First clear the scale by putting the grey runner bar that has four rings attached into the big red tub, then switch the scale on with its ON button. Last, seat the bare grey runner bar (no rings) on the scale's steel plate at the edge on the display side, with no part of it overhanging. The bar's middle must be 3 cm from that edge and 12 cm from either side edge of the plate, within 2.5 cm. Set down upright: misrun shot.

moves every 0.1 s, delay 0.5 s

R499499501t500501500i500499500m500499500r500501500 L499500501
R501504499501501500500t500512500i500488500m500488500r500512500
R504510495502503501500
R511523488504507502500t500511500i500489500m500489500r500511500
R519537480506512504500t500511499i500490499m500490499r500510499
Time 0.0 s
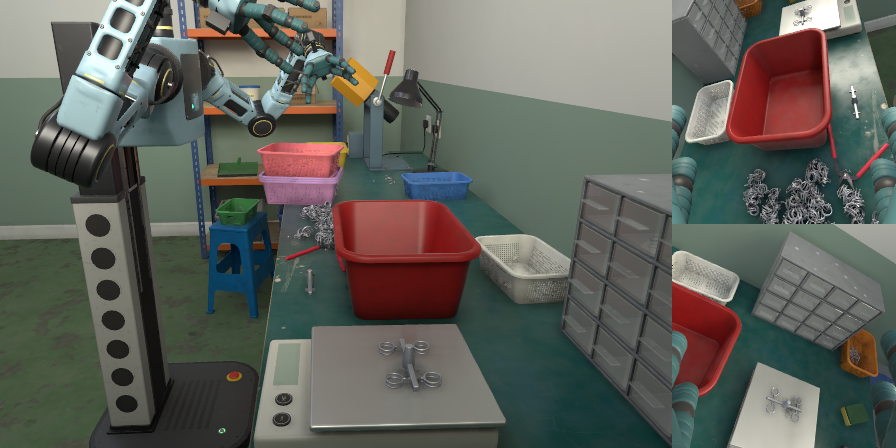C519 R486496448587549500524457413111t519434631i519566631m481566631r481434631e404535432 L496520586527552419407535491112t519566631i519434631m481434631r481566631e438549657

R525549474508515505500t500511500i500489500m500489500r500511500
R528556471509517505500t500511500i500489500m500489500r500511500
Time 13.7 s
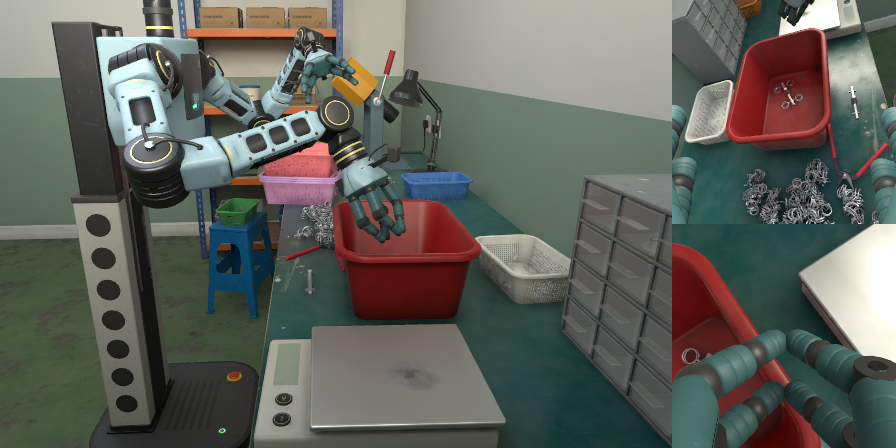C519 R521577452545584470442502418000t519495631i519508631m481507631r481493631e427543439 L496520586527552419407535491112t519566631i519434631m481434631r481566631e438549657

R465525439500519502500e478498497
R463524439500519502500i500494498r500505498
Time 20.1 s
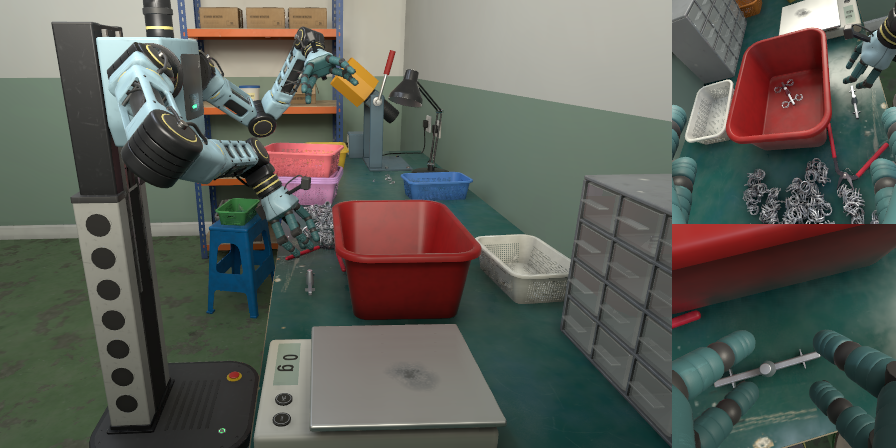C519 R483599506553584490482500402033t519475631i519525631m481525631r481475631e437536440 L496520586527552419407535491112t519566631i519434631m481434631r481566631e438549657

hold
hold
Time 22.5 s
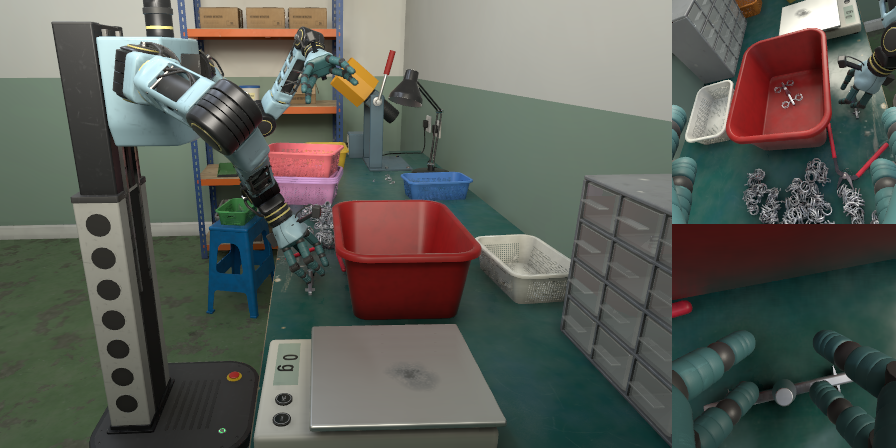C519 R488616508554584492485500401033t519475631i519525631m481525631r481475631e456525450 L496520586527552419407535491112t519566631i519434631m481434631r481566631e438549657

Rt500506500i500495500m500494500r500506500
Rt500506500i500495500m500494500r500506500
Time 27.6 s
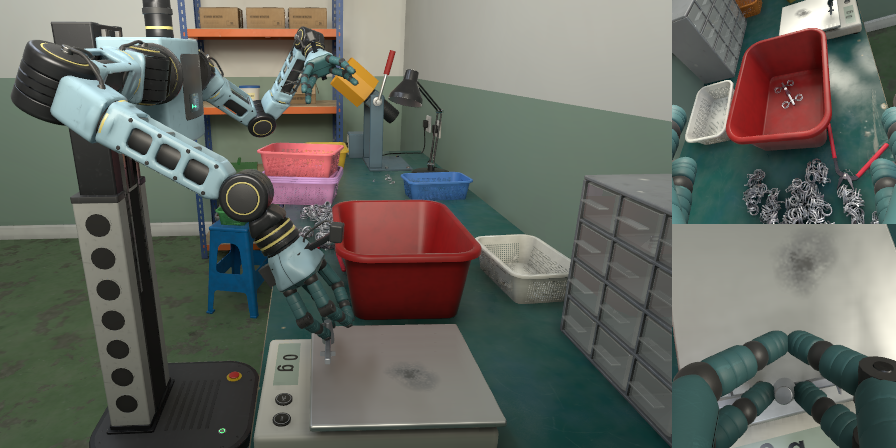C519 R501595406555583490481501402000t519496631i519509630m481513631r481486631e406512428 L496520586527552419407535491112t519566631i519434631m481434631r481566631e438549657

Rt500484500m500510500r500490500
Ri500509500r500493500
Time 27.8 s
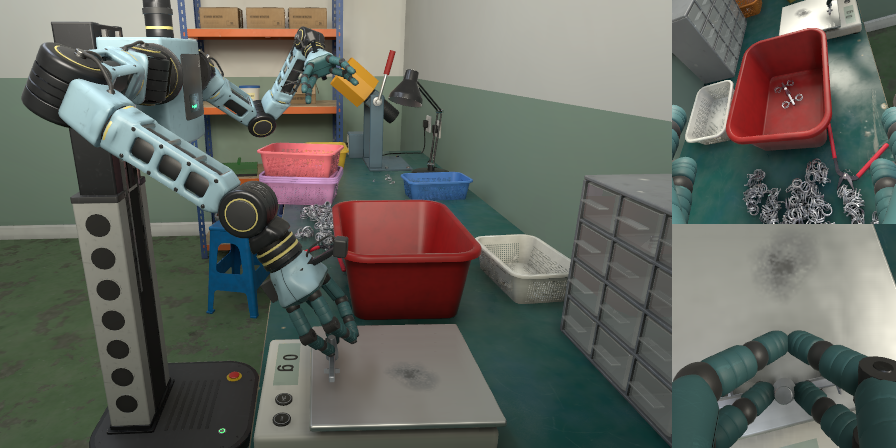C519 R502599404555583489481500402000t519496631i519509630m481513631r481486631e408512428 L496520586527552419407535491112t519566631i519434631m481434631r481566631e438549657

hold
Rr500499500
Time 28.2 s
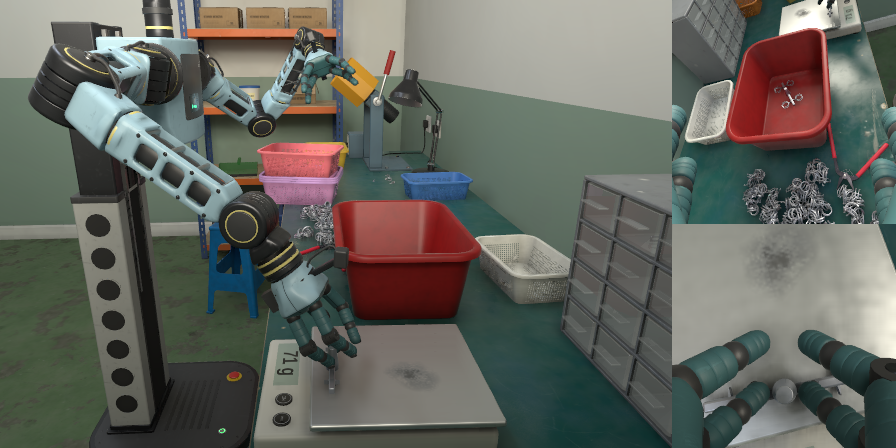C519 R502600403555583489481500402026t519479631i519521632m481521631r481479631e410513428 L496520586527552419407535491112t519566631i519434631m481434631r481566631e438549657

hold
R499498502
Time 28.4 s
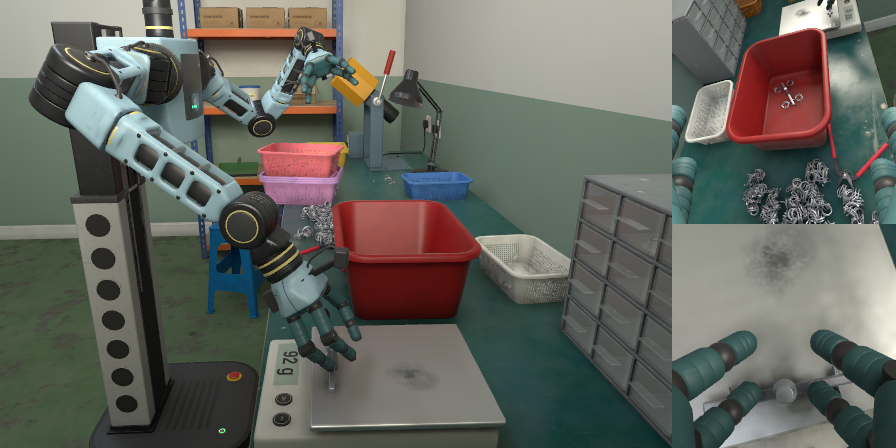C519 R502601403555583489481500402032t519476631i519524631m481524631r481476631e410513428 L496520586527552419407535491112t519566631i519434631m481434631r481566631e438549657

hold
hold
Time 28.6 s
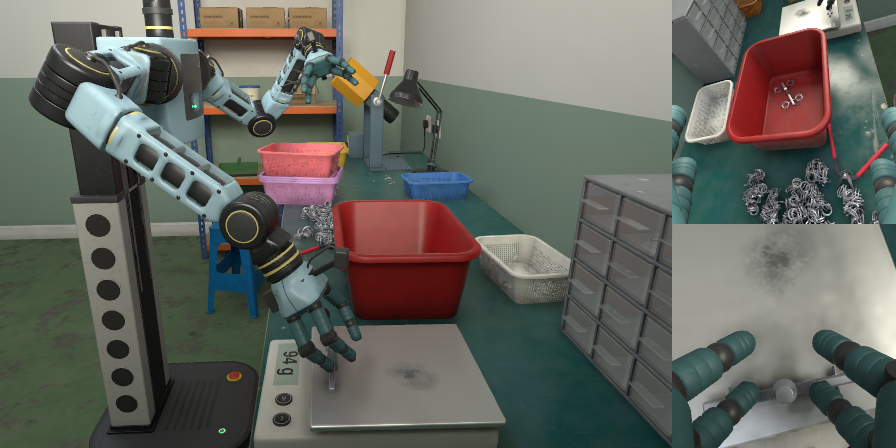C519 R502601403555583489481500402033t519475631i519525631m481524631r481476631e410513428 L496520586527552419407535491112t519566631i519434631m481434631r481566631e438549657

hold
hold
R498491501t500492500i500509500m500509500r500491500
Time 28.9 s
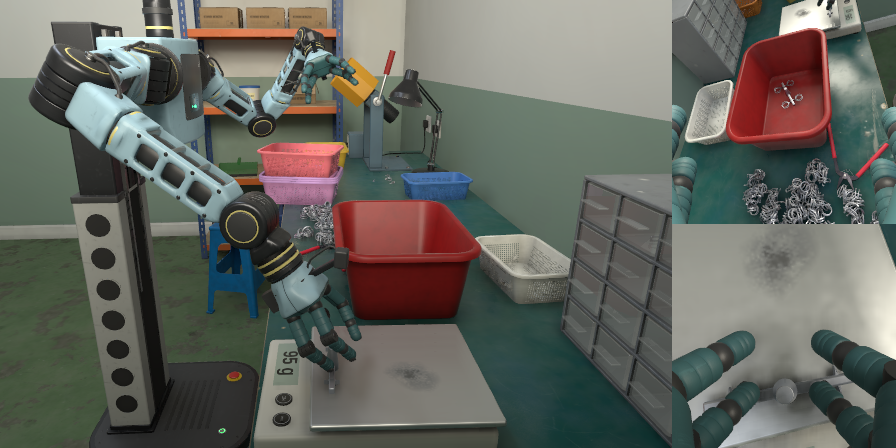C519 R502601403555583489481500402032t519475631i519524631m481524631r481476631e410513428 L496520586527552419407535491112t519566631i519434631m481434631r481566631e438549657

R498482501t500494500i500506500m500506500r500494500
R495465501t500484500i500517500m500517500r500483500e478497501
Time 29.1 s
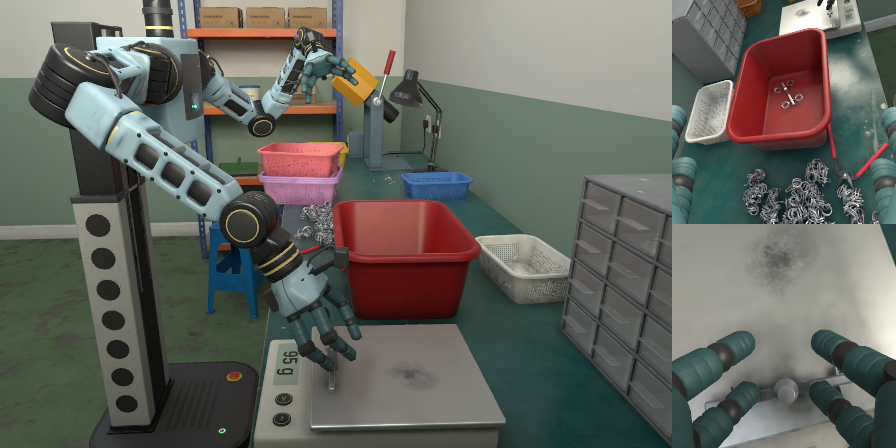C519 R502600404555583489481500402032t519475631i519524631m481524631r481476631e410513428 L496520586527552419407535491112t519566631i519434631m481434631r481566631e438549657

R491451502t500479500i500522500m500521500r500478500e470496502
R485442504e463496503
R481441505e462496505
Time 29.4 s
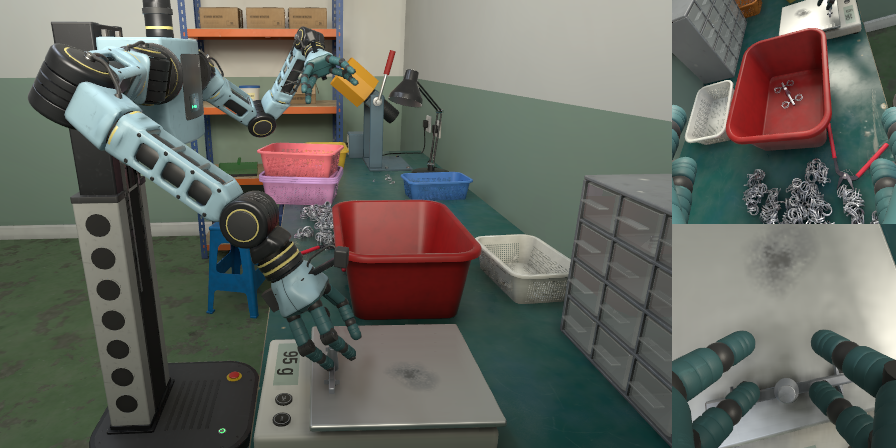C519 R502600404555583489481500402035t519474631i519525631m481526631r481475631e409513428 L496520586527552419407535491112t519566631i519434631m481434631r481566631e438549657

R482451505
R485464504
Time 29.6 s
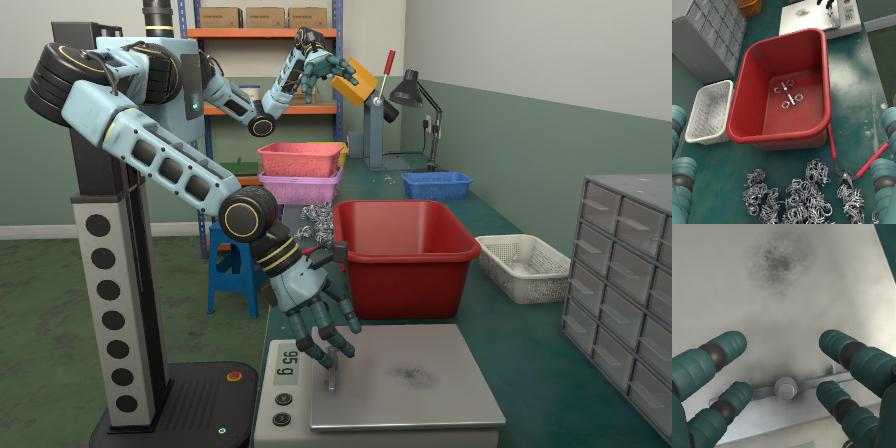C519 R501596404555583489481500402048t519467631i519531631m481532631r481468631e407512428 L496520586527552419407535491112t519566631i519434631m481434631r481566631e438549657

R491478502
hold
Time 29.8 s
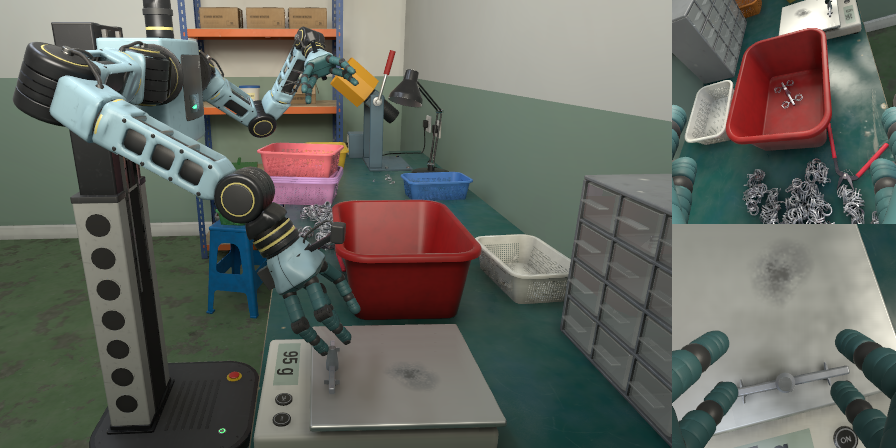C519 R500587404555583489480500402076t519453631i519546632m481545632r481454632e401511428 L496520586527552419407535491112t519566631i519434631m481434631r481566631e438549657

R498495501
hold
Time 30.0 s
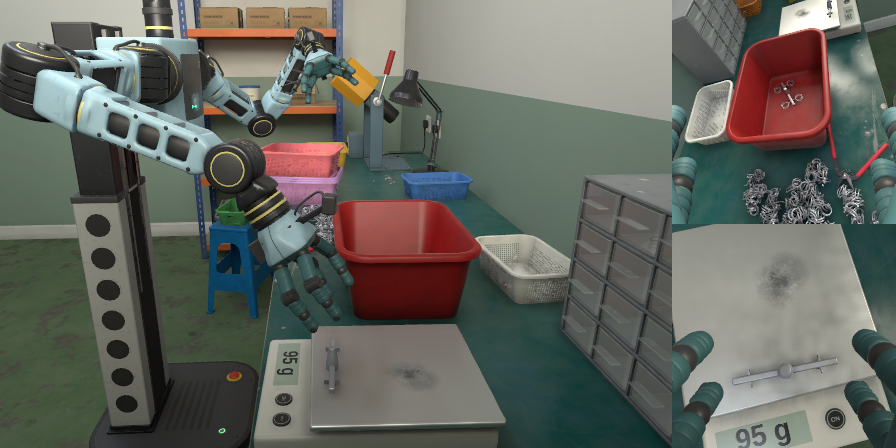C519 R496578405555583489480500402084t519450631i519550632m481549632r481450631e395511429 L496520586527552419407535491112t519566631i519434631m481434631r481566631e438549657

hold
hold
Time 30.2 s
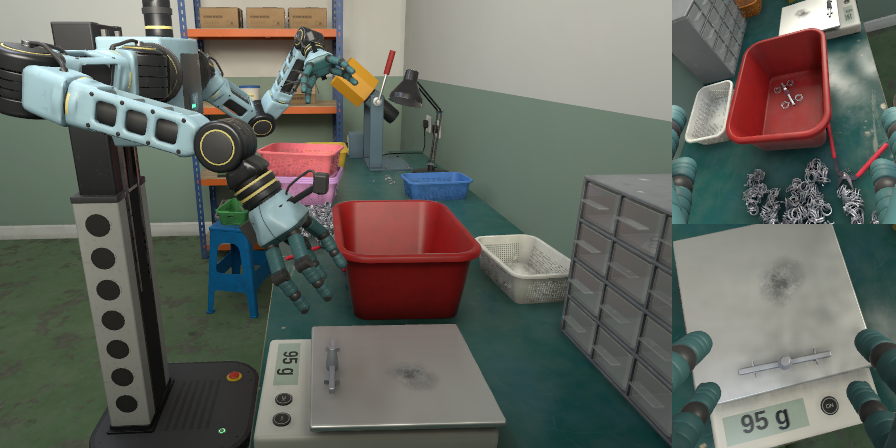C519 R495574405555583489480500402084t519450631i519550631m481550631r481450631e392510429 L496520586527552419407535491112t519566631i519434631m481434631r481566631e438549657

hold
hold
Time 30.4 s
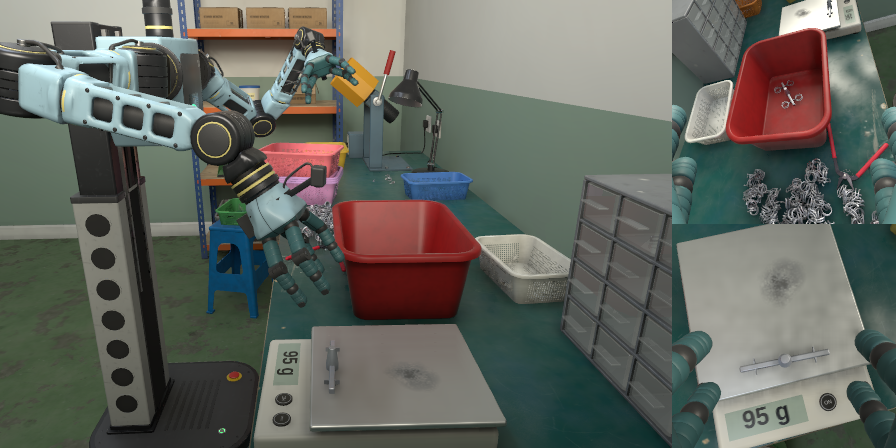C519 R494573405555583489480500402084t519450631i519550631m481550631r481449631e391510429 L496520586527552419407535491112t519566631i519434631m481434631r481566631e438549657

hold
hold
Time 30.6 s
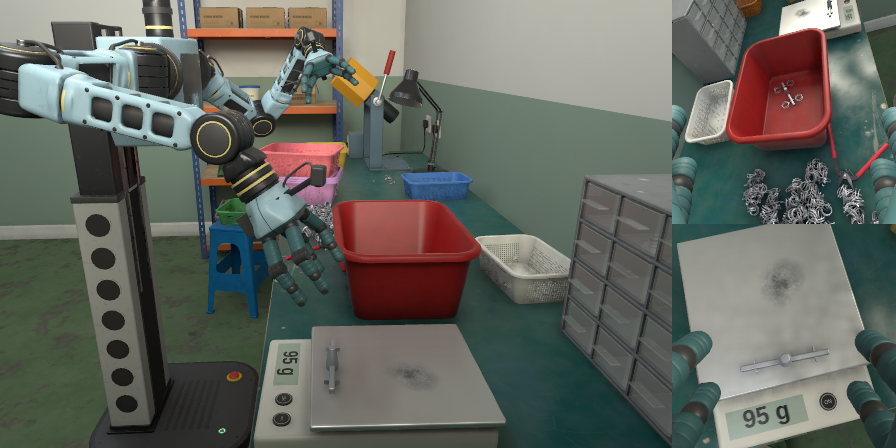C519 R494573405555583489481500402084t519450631i519550631m481550631r481449631e391510429 L496520586527552419407535491112t519566631i519434631m481434631r481566631e438549657

hold
hold
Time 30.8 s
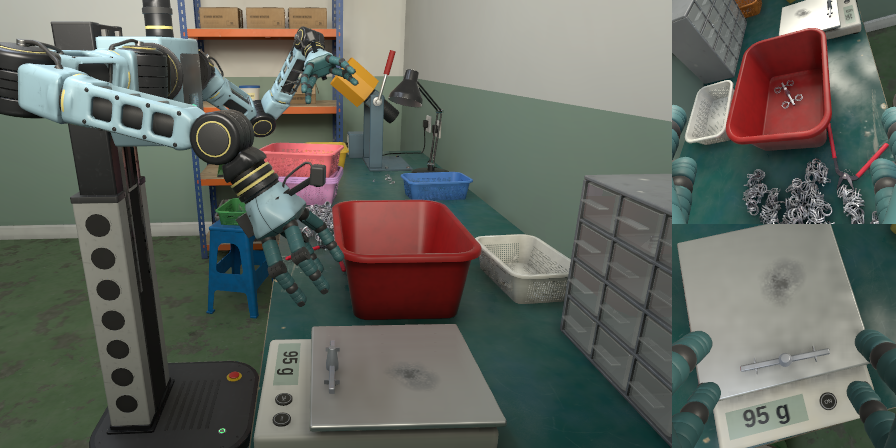C519 R494573405555583489481500402084t519450631i519550631m481550631r481449631e391510429 L496520586527552419407535491112t519566631i519434631m481434631r481566631e438549657

hold
hold
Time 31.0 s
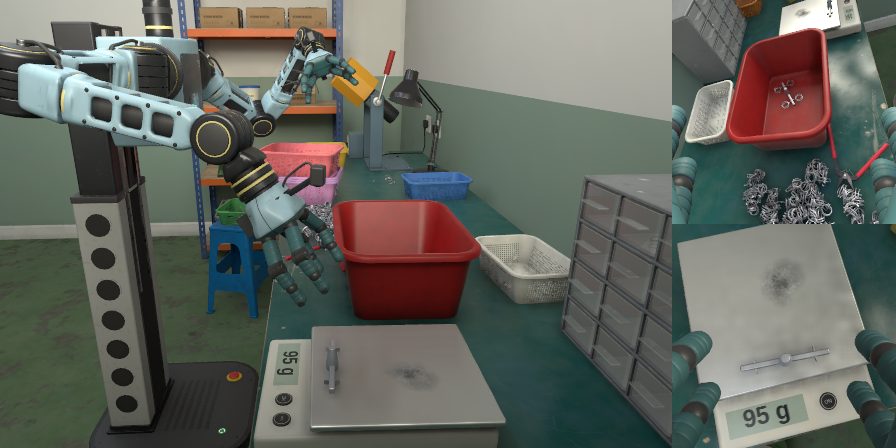C519 R494573405555583489481500402084t519450631i519550631m481550631r481449631e391510429 L496520586527552419407535491112t519566631i519434631m481434631r481566631e438549657

hold
hold
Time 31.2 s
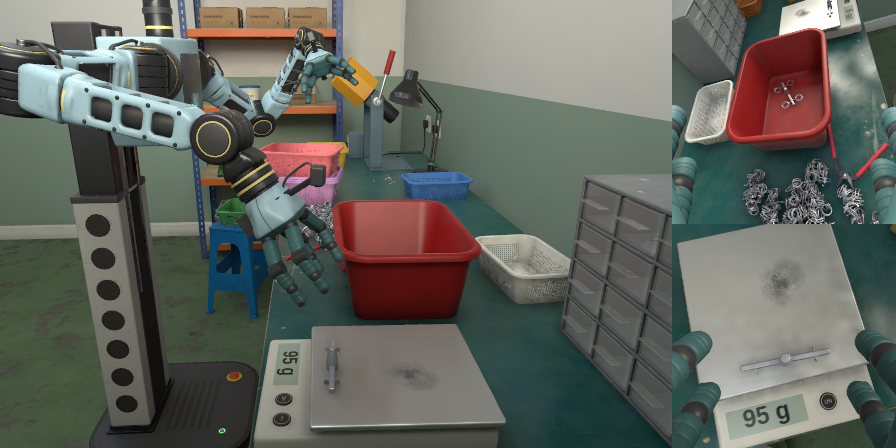C519 R494573405555583489481500402084t519450631i519550631m481550631r481449631e391510429 L496520586527552419407535491112t519566631i519434631m481434631r481566631e438549657

done
